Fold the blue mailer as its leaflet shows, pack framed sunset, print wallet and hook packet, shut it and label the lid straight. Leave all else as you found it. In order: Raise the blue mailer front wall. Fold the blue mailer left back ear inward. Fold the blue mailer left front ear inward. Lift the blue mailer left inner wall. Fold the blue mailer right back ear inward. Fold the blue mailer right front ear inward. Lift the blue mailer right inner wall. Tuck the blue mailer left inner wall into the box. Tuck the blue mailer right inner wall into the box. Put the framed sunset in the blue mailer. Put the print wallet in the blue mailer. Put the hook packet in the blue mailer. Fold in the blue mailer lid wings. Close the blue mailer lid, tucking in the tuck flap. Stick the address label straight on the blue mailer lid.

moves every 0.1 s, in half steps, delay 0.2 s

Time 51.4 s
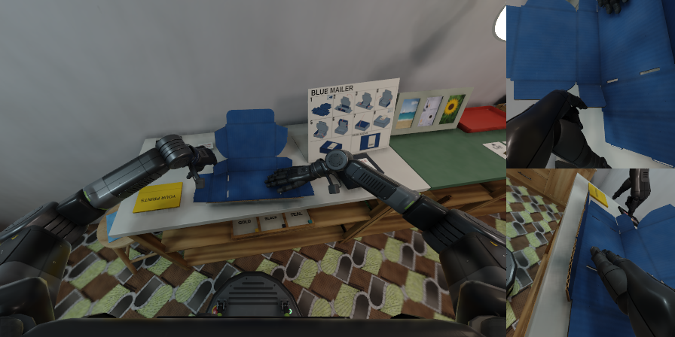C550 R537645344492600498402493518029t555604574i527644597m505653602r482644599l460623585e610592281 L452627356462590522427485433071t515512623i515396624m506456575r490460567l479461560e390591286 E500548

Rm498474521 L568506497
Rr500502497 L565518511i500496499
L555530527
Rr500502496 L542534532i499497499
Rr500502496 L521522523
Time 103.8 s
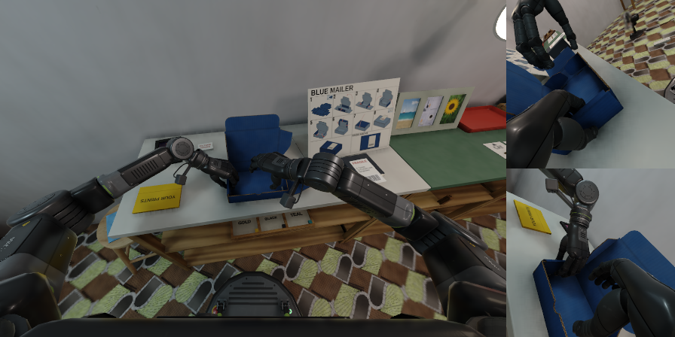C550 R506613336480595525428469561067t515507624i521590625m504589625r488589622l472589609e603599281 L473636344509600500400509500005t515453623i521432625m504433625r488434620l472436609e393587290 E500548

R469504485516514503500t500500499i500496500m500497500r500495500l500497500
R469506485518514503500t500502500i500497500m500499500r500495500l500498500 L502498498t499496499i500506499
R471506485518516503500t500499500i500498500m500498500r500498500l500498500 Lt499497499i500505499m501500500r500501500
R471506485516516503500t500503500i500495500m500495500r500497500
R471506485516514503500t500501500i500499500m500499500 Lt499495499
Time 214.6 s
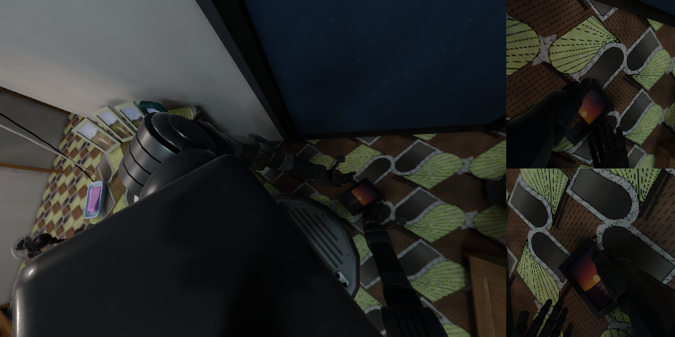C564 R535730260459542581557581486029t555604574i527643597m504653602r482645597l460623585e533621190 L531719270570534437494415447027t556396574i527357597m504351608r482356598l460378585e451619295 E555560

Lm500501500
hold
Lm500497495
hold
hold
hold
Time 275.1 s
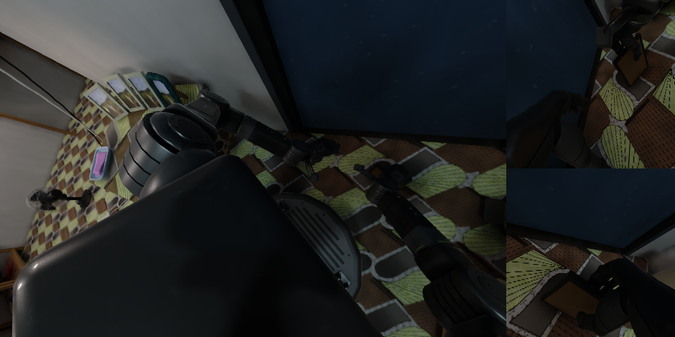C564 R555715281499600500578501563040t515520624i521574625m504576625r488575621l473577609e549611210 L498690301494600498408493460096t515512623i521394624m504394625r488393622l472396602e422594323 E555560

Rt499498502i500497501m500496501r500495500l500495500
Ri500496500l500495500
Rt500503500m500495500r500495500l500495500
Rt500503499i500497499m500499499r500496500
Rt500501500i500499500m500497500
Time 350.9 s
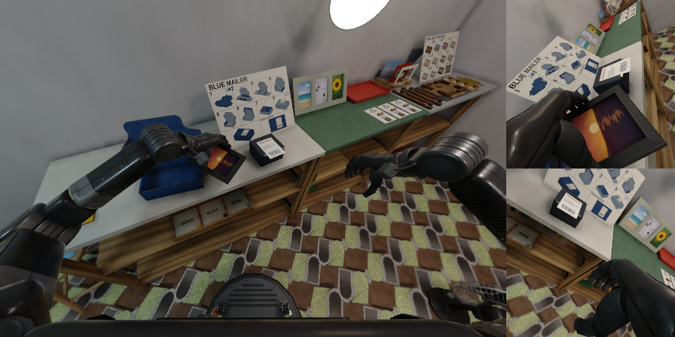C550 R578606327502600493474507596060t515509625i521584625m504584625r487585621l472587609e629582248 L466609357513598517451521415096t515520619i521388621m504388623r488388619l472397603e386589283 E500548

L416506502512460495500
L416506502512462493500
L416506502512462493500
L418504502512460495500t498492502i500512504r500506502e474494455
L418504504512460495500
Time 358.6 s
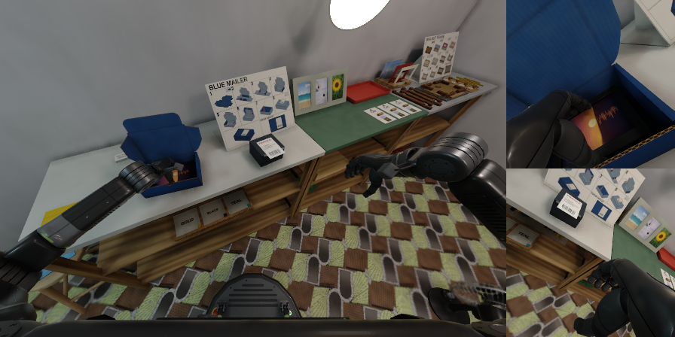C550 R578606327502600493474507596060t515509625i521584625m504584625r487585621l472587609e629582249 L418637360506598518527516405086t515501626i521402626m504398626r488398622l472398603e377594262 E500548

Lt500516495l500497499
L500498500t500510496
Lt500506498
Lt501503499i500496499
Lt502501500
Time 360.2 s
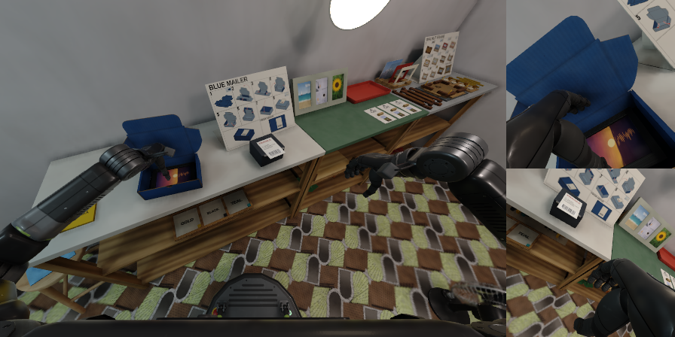C550 R578606327502600493474507596060t515509625i521584625m504584625r487585621l472587609e630582248 L418619360504597522527520406096t515512623i521395624m504394625r488394622l472397603e374589263 E500548

L474488467478496499500t500489501i500510501m500512500r500511500l500509505
L460480454468496497500t500490501i500510501m500512500r500511500l500508504
L456480448464496498500t500488500i500511500m500512500r500511500l500509504
L455480446464496498500t499488500i500511500m500512500r500511500l500511502
L457482446464496498500t500488500i500510500m500512500r500511500l500511501
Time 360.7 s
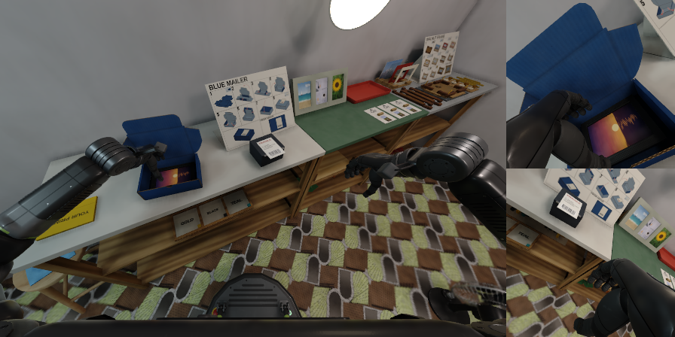C550 R578606327502600493474507596060t515509625i521584625m504584625r487585621l472587609e629582248 L413617353506600508529506404080t516501624i521405626m504407625r488405622l472407608e372585262 E500548

L458482448464496498500t500488500i500511500m500512500r500512500l500511500
L458484448462496498500t500489500i500511500m500505500r500511500l500503500
L466486460470498499500t500497500i500504500m500505500r500505500l500503500
Lt500498500i500504500r500503500
L496498494m500501500
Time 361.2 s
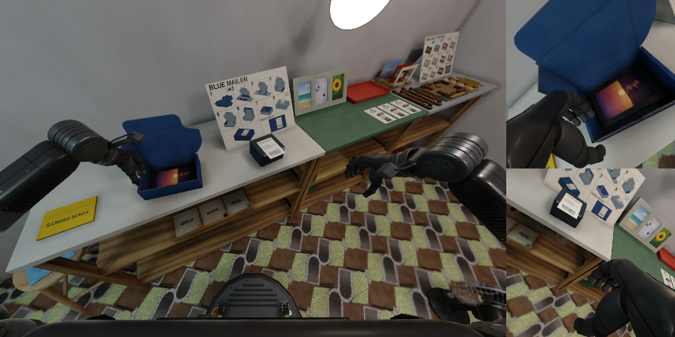C550 R579606327502600493474507596060t515509625i521584625m504584625r487585621l472587609e630582248 L403613338509597478532476408045t515483625i521423626m504423625r488423622l472421610e368576259 E500548

Lt500493499i500506499m500501500
Lt500498500i500502500
Lt500493499i500503499m500503499
Lt500502500i500498500m500501500
Lt500502500 B498503501
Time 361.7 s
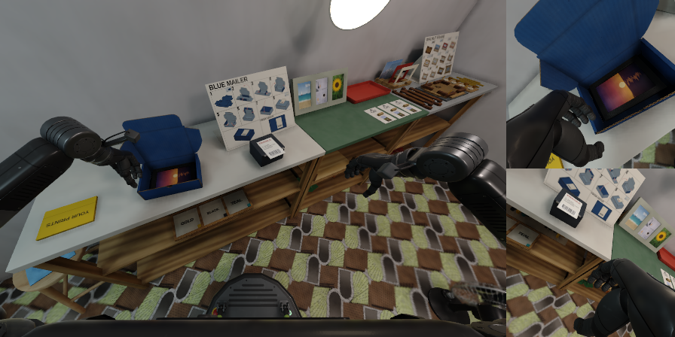C550 R578606327502600493474507596060t515509625i521584625m504584625r487585621l472587609e630582248 L402612336509596474532473409037t515479624i521428625m504426625r488425622l472423609e367574259 E500548

Lm500499501 B493510502
B486520504
B478531506
B472540509
B467547510
B463552511
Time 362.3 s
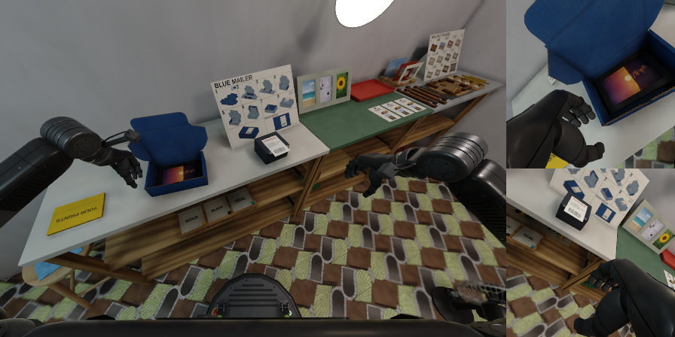C550 R578606326501600493474507596060t515509625i521584625m504584625r487585621l472587609e628582247 L401612336509596474532473409040t515480624i521426625m504426626r488425622l472423609e365574258 E500548

B461554511
B461555512
B462554512
B465550511
B468545510
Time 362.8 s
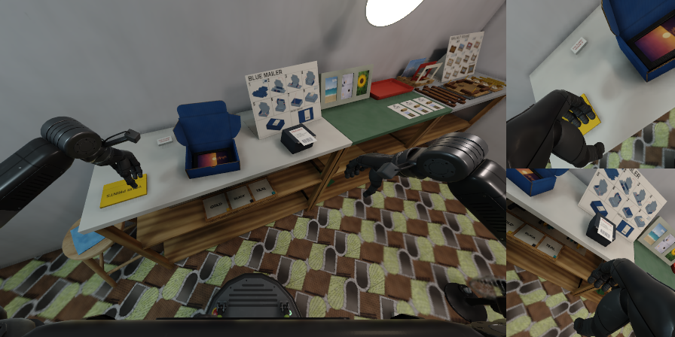C550 R579606327502600493474507596060t515509625i521584625m504584625r487585621l472587609e630582248 L402612336509596474532473409040t515480624i521426625m504426626r488425622l472423609e367575259 E500548

B473538508
B479530506
B486520504
B493510502
hold
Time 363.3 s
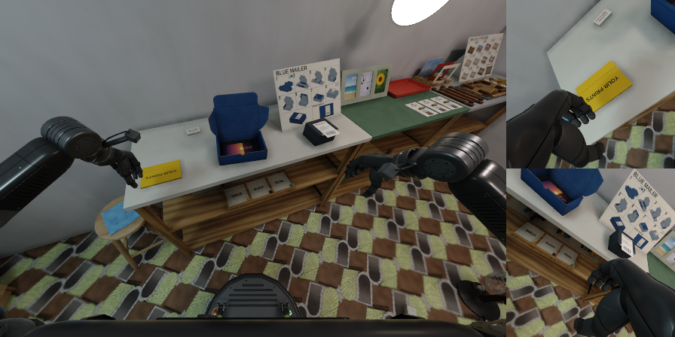C550 R579605327502600494474507596060t515509625i521584625m504584625r487585621l472587609e631582249 L403612337509596475532473409040t515480624i521426625m504426626r488425622l472423609e368575260 E500548

hold
hold
hold
hold
hold
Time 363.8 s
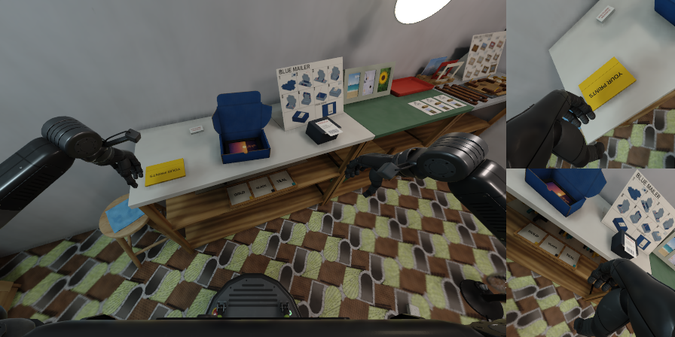C550 R578606327502600493474507596060t515509625i521584625m504584625r487585621l472587609e629582248 L402612336509596474532473409040t515480624i521426625m504426626r488425622l472423609e367575259 E500548

hold
hold
L502506540
L504512580
L505518606
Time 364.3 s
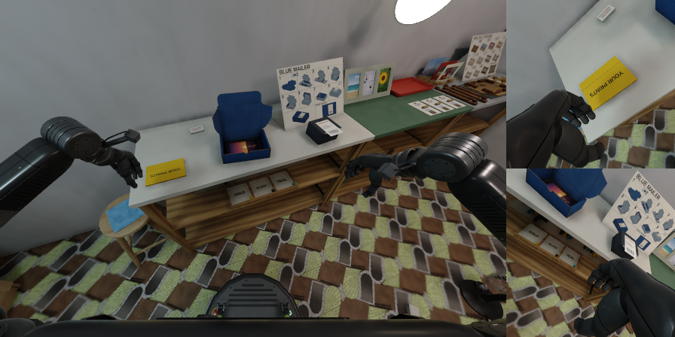C550 R579606327502600493474507596060t515509625i521584625m504584625r487585621l472587609e630582248 L402612337509596474532473409040t515480624i521426625m504426626r488425622l472423609e367575259 E500548

L505518608
L505518606500498500500
L505518604
L503518604
L503520600
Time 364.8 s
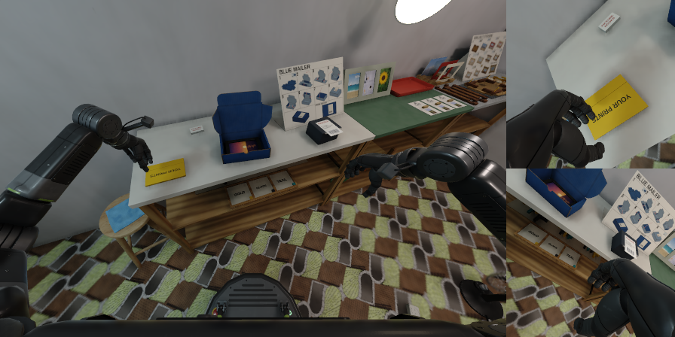C550 R578606327502600493474507596060t515509625i521584625m504584625r487585621l472587609e630582248 L402616359510596474532472410040t515481624i521426625m504426626r488425622l472423609e378582277 E500548

L504542582
L503560556
L499550528
L498522510
L498502500
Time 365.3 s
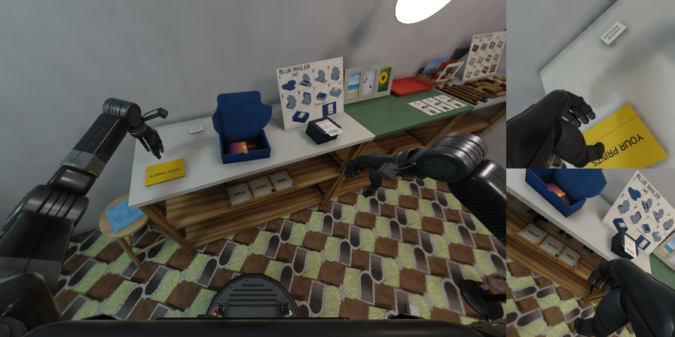C550 R578606327502600493474507596060t515509625i521584625m504584625r487585621l472587609e629582248 L402625380510596473532472410040t515481624i521426625m504426626r488425622l472423609e393583293 E500548

hold
hold
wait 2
L498496498
hold
hold
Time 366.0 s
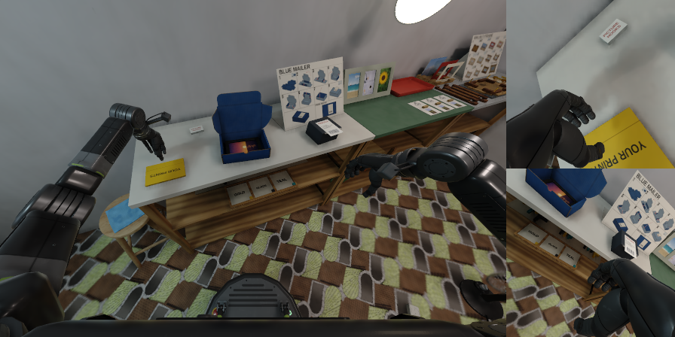C550 R578606327502600493474507596060t515509625i521584625m504584625r487585621l472587609e629582248 L402628381509596474533473410040t515481624i521426625m504426626r488425622l472423609e394584294 E500548

hold
L498520498
L498540500
L498556500
L500550498
L505534486
L509512470
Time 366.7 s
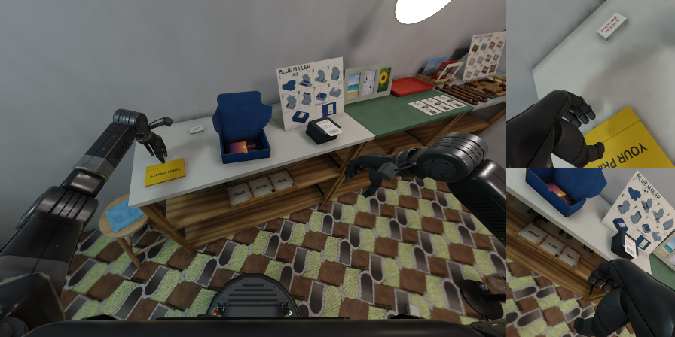C550 R578606327502600493474507596060t515509625i521584625m504584625r487585621l472587609e629582248 L401634382509596474533473410040t515481624i521426625m504426626r488425622l472423609e395586294 E500548

L517500439e456512456
L524500415
L527500401
L529500401
L526500417
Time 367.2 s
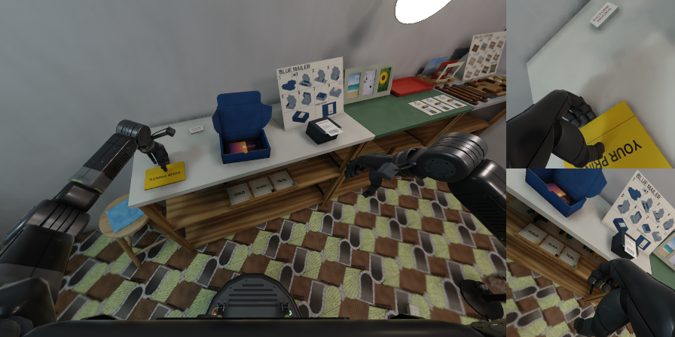C550 R578606327502600493474507596060t515509625i521584625m504584625r487585621l472587609e629582248 L405638372509596475533473409040t515481624i521426625m504426626r488425622l472423609e389590285 E500548

L519496439498500500500m500500499
L510476463504500502500
L505456482514500505500
L503456484526500509500
L507474472533500511500
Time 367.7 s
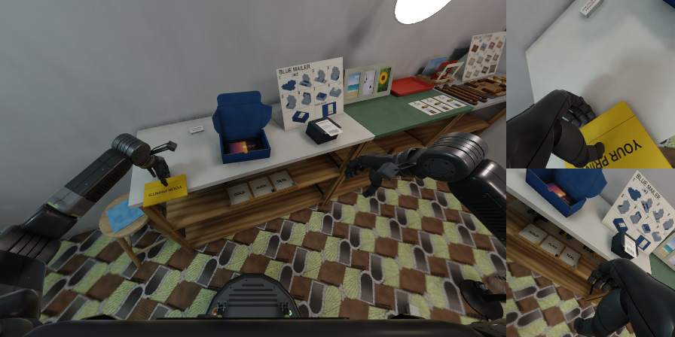C550 R578606327502600493474507596060t515509625i521584625m504584625r487585621l472587609e629582248 L411637355508597476533474409040t515481624i521426625m504426625r488425622l472423609e381591273 E500548

L512494453537500512500
L515502441539500512500
L517508433539500512500
L517508433537502510500
L517510433537502510500
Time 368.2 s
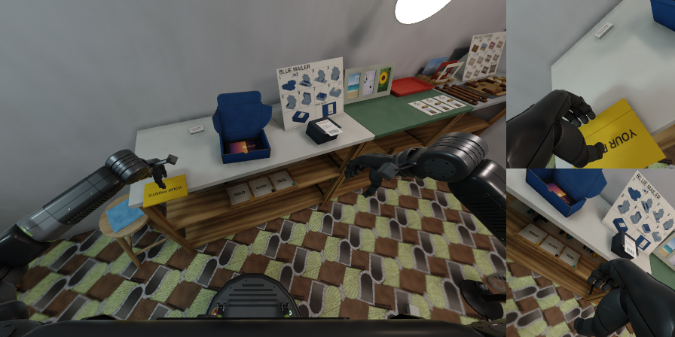C550 R578606327502600493474507596060t515509625i521584625m504584625r487585621l472587609e630582248 L413632348498600502534502406040t515481624i521426625m504426625r488425622l472423609e373589261 E500548

L515510439537500512500
L514516449539500512500e496510454
L510522465539500512500e504520462
L505528480539500512500
L502530490537500512500
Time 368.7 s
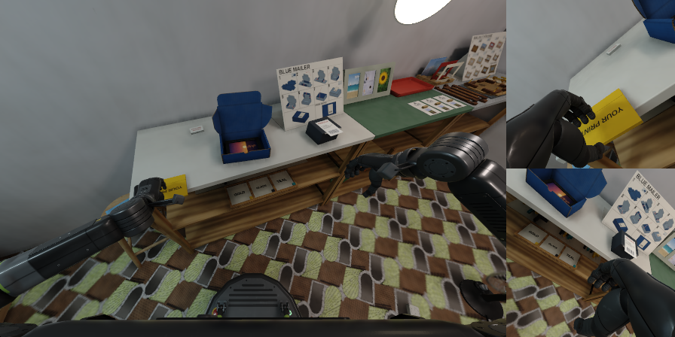C550 R578605327502600493474507596060t515509625i521584625m504584625r487585621l472587609e630582249 L417634334488594532532535412040t515481624i521426625m504426625r488425622l472423609e370588246 E500548

L500532496537500512500
L500532498537500512500
L502522498524500507500
hold
hold
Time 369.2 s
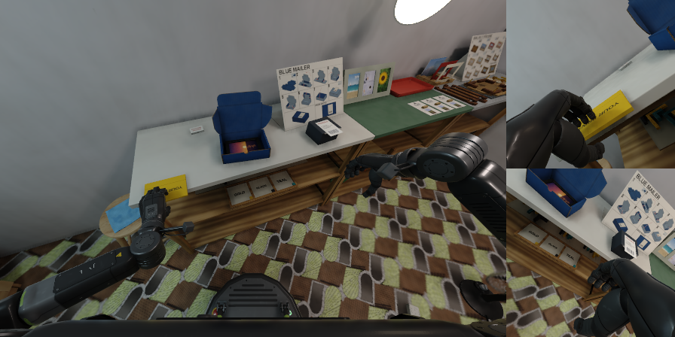C550 R578606327502600493474507596060t515509625i521584625m504584625r487585621l472587609e629582249 L418641332478578559526563427040t515481624i521426625m504426625r488425622l472423609e374597239 E500548

L500500502500500502500
hold
hold
hold
L498500502
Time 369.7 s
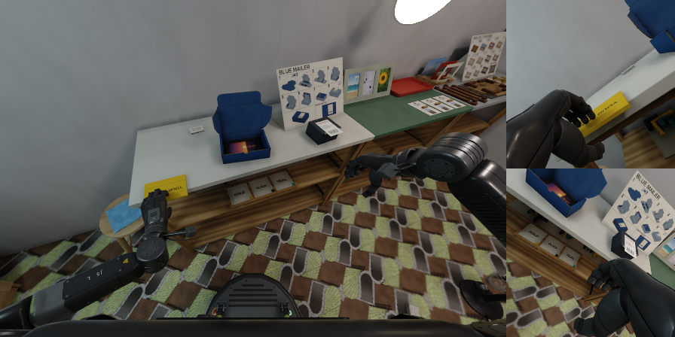C550 R578606327502600493474507596060t515509625i521584625m504584625r487585621l472587609e629582249 L418642332477574563525567430040t515481624i521426625m504426625r488425622l472423609e375599238 E500548

L498500504
L493498516506500502500
L487494531510502504500
L484494541514502503500
L484492541514502503500t500498500i500502500m500502500r500503500l500502500
L489486527t500497500i500501500m500500501l500503500
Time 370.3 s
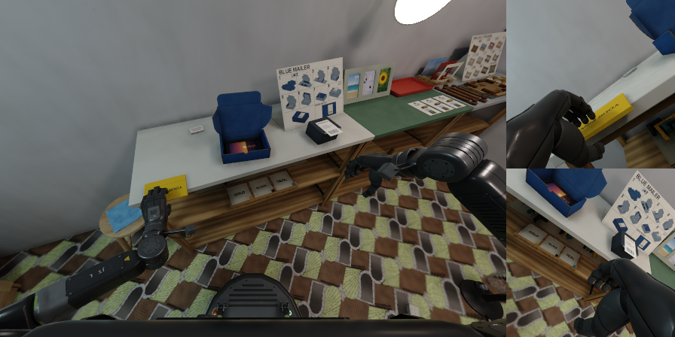C550 R578606327502600493474507596060t515509625i521584625m504584625r487585621l472587609e629582249 L416642336476571566523570433040t515481624i521426625m504426625r488425622l472423609e376600239 E500548

L495476512504500502500t500492499i500504500m500501500r500505500l500505500
L500474502t500501500i500504500m500504500
L502478498t500499500i500501500m500501500r500504500l500504500
L502482498t501494499i500502500m500501500
L500482498t501490498i500503499m500501499e492488506
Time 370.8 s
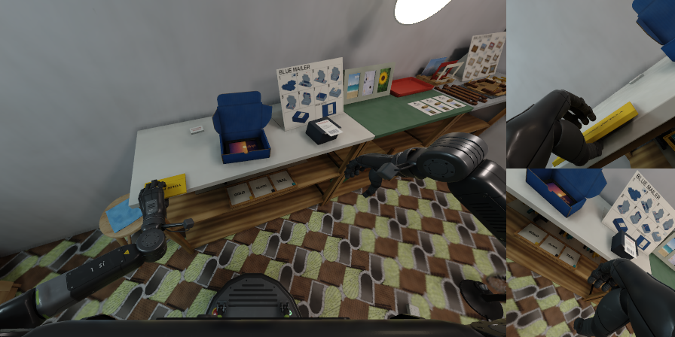C550 R578606327502600493474507596060t515509625i521584625m504584625r487585621l472587609e629582249 L414638340475567570522574437033t515477624i521430625m504429625r488430622l472428609e376599240 E500548

L500484500t501486497i500506499m500503499
L500482502t500493498i500503499m500502499
L500484502t500494499i500502500
L498482502t500499500i500499500
L498482504t500498499i500501499
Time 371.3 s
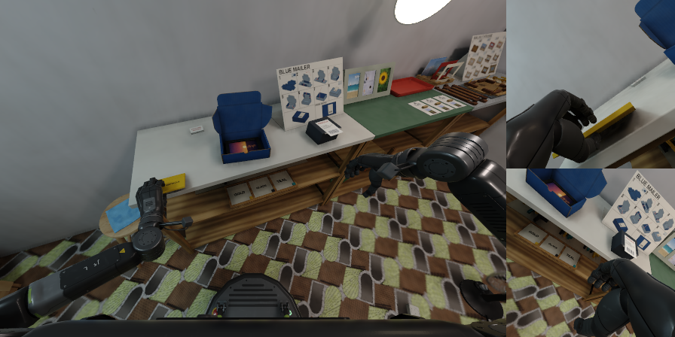C550 R578606327502600493474507596060t515509625i521584625m504584625r487585621l472587609e629582249 L415633340475567570522574437018t516465621i521435624m504431624r488432622l472430609e374597241 E500548

L498482506t500497499
L498482508t500492498i500506499m500505500r500501500l500502500
L498480508r500504500l500505500
L498486508i500505500m500505500r500505500
Lt501496499i499505500m500504500r500505500l501505500
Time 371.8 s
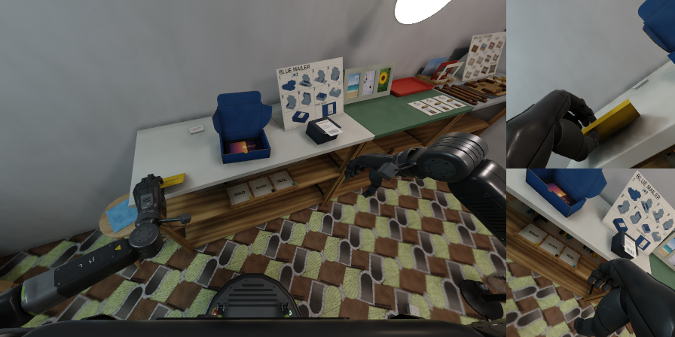C550 R578605327502600493474507596060t515509625i521584625m504584625r487585621l472587609e629582249 L414629341475567570522574437010t516460620i521438623m504433624r488433622l472431609e373596241 E500548

Lt501495499i499505499r500504500l501504500
Lt501494499i500506499m500503500r500503500
Lt501493498m500503499r500503500l500503500
L498500500t501492497i500507498r500503500
Lm500503500r500503499l500503500
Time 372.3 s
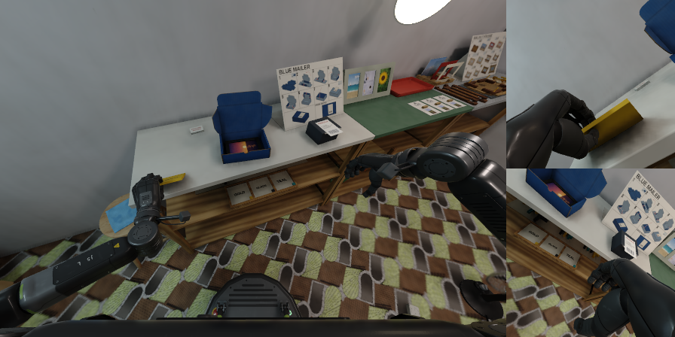C550 R578606327502600493474507596060t515509625i521584625m504584625r487585621l472587609e629582249 L414628342475567570522574437005t516459621i521440624m504439624r488439622l473438609e373595242 E500548

L500474500t501491497r500503499
L500430502i499507498
L510396504t501490497i500508498e481462519
L528388505t500491497i500509497m500503499l500501500e491478528
L558410509500504500500t500491497i500511497e518520539
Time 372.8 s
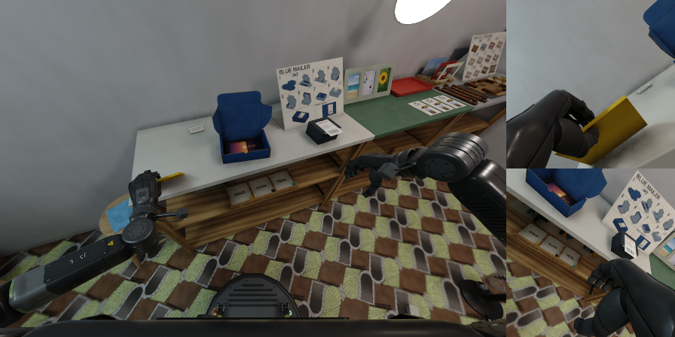C550 R578605327502600493474507596060t515509625i521584625m504584625r487585621l472587609e630582249 L414620342475567570522574437003t517458621i521439625m504440625r488441622l473441610e372593242 E500548

L589440514502506502500l500502500e548564550
L607470525502508504500t500490496m500503499e573586563
L612486537502508504500t500489496e587584570
L607494553502510504500e591570574
L599500566500510502500e587552574
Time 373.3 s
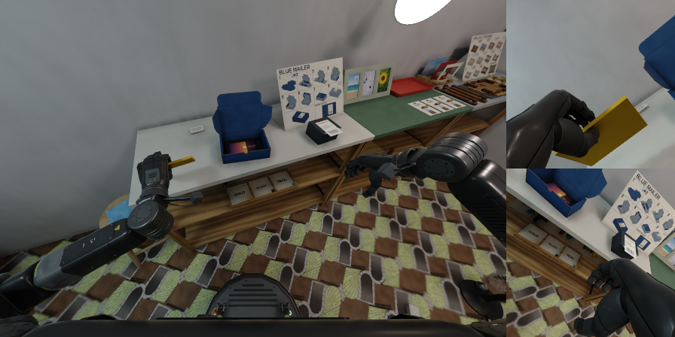C550 R578606327502600493474507596060t515509625i521584625m504584625r487585621l472587609e629582249 L432604346477566571518575436003t517459622i521440625m504441625r488442622l472442610e378599253 E500548

L594502576502510502500e585536572
L588504582502508502500e581522570
L586506584502508504500
L582506582502510504500t499488495i499511496r499500500
L582504582502510502500
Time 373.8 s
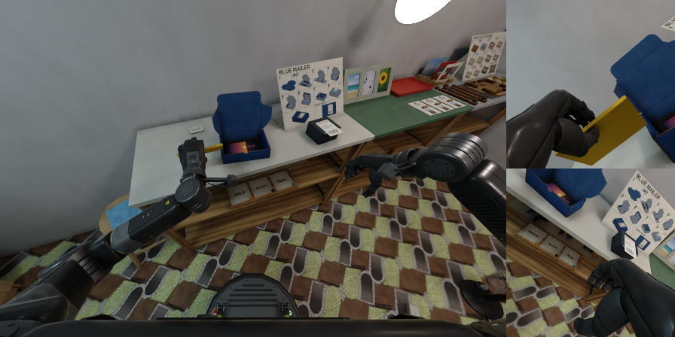C550 R578606327502600493474507596060t515509625i521584625m504584625r487585621l472587609e629582248 L455604364480565574511576436003t517459622i521440625m504441625r488442622l472442610e398612272 E500548

L582504582502510502500
L584504584502508502500e579486560
L584506582502508502500r501503499
L584506584502510502500
L582506582500510502500
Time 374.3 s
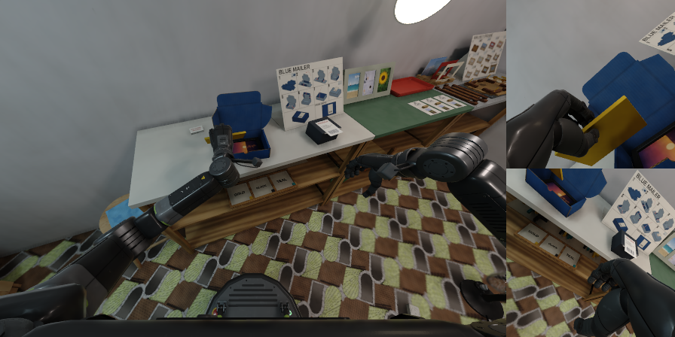C550 R578606327502600493474507596060t515509625i521584625m504584625r487585621l472587609e629582248 L475605385483563576504577437003t516458622i521440625m504441625r487442622l472442610e417611287 E500548

L563504565500508502500
L534502534
hold
hold
Li500512495r500501500
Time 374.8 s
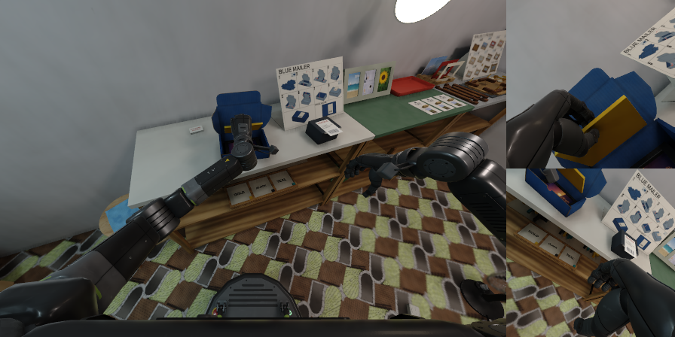C550 R578606327502600493474507596060t515509625i521584625m504584625r487585621l472587609e629582248 L490606400486563577499577437003t516458622i521440625m504441625r488443621l472442610e434606297 E500548

hold
hold
hold
L496500498
hold
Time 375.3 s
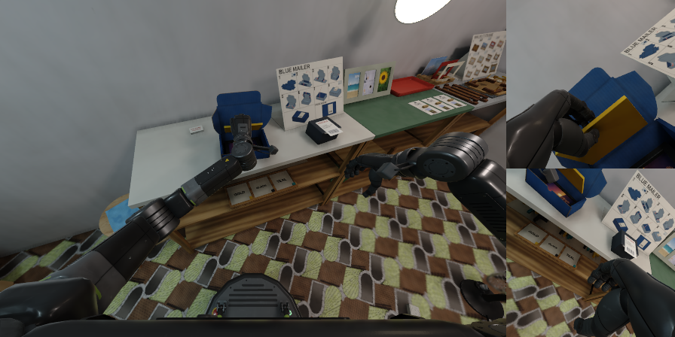C550 R578606327502600493474507596060t515509625i521584625m504584625r487585621l472587609e629582248 L490606400487563577499577437003t516459622i522441625m504441625r487442622l472442610e434606297 E500548

hold
hold
L498516500504500500500
L496536502508498500500e506508494
L496554504508496500500
L494550504508496498500
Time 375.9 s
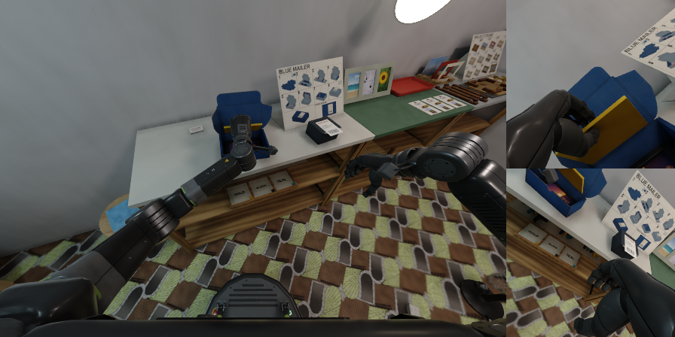C550 R578606327502600493474507596060t515509625i521584625m504584625r487585621l472587609e629582248 L489607400487562577499578437003t516459622i522441625m504441625r487442622l472442610e434606297 E500548

L496552504
L496548502500500498500
L498532502488496495500
L496518500473492489500t499492497i499509497m500501500r500501500l501500500
L496508502463490484500t500497499i500503499r500501500
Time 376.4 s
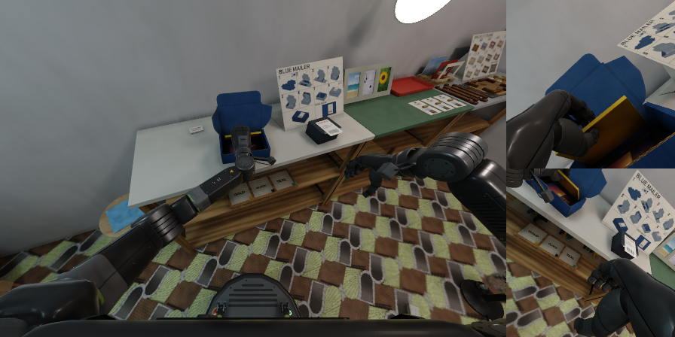C550 R578606327502600493474507596060t515509625i521584625m504584625r487585621l472587609e629582248 L489620402486559580501580441003t516459622i522441625m504441625r487442622l472442610e437609295 E500548

L496510502459490484500t500500499i500499500m500499500r500499500l500499500
L496512504459494488500t500500499i500498500l499498500e517478519
L496518504458498492500t500497499i500499500l499500500e513474523
L496524504458500494500t500498500i500499500m500499500r500499500l500499500
L498530502456500494500t500500499i500497500m500497500r500496500l500497500
